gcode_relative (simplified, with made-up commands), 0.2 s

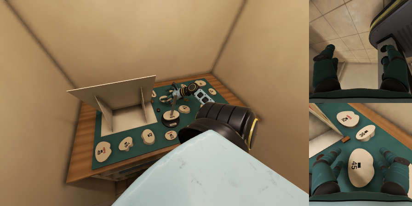R 417 -500 906, 73 29 -61, 36 -93 0, 86, tips 19 -51 131, 19 51 131, -19 52 131, -19 -52 131. L -79 288 504, -42 -12 -90, 62 -76 -19, 112, tips 19 66 131, 19 -66 131, -19 -66 131, -19 66 131. Base. Head -46 50. Camera 104 -56 1478, 44 -46 -77, -72 -70 0

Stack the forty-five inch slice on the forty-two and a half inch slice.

T1 G91 G1 X-0.6 Y0.4 Z-7.2 A0.0 B0.0 C0.0 S66.4
T1 M100 (thumb) 0.1 12.2 0.0
T1 M100 (index) 0.0 -12.1 -0.2
T1 M100 (middle) 0.0 -11.5 0.3
T1 M100 (ring) 0.0 11.1 0.4
